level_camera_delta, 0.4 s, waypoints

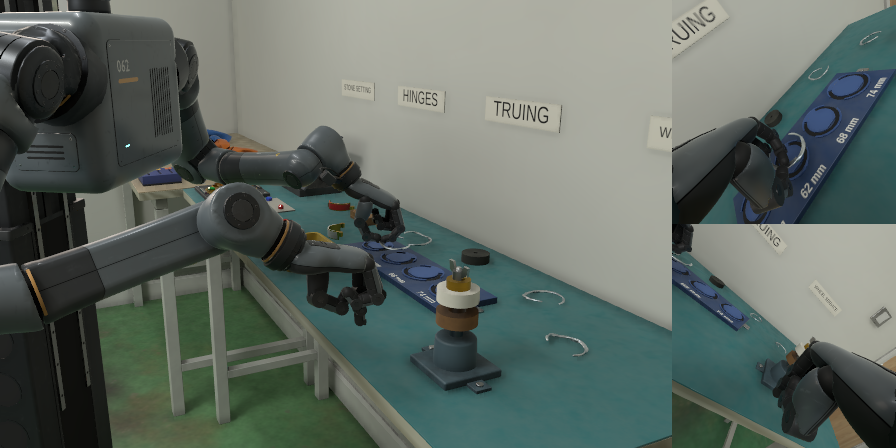R 29 353 781, 32 95 0, 92 -31 26, 0, tips 23 44 81, 24 48 124, 6 44 75, -13 40 67. L 88 387 1217, 6 100 -2, -100 6 -6, 0, tips 18 -39 107, 24 -53 109, 6 -44 69, -13 -41 61. Camera 433, 0 27 96, 100 1 0

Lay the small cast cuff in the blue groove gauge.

R500500500t501500500i500500500m500500500r500501500 L500517512502481507500t501498500i500504497m500500500r500500500
